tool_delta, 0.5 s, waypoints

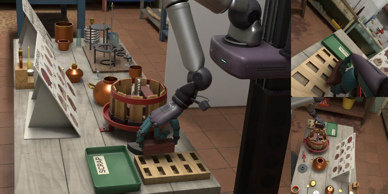R 91 725 1347, -1 100 7, -94 1 -35, 55, tips 14 0 124, 20 32 78, 2 109 126, -13 114 119, -30 108 100. Base. Camera 799, 2 39 92, 100 -6 0

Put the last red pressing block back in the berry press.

R418504394506501572486t498524499i500500501m501477501r500500500l500500500 B500500500
